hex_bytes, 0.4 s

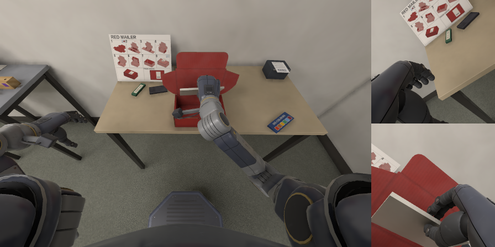R 64 361 425, 1 71 71, 1 -71 71, 3, tips 15 36 124, 24 54 124, 6 55 124, -10 43 55, -22 42 51. L -396 417 250, 0 99 17, 0 17 -99, 80, tips 15 1 125, 21 -94 125, 4 -95 125, -13 -94 122, -27 -95 107. Base. Head 0 55. Camera 1319, 0 82 57, 100 0 0

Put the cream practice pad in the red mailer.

7F968C9D48077B084DFFF80080080080080080080080080080080080080080080080080080080080080028F800800800800800800800800800800800800800800800800800800800800
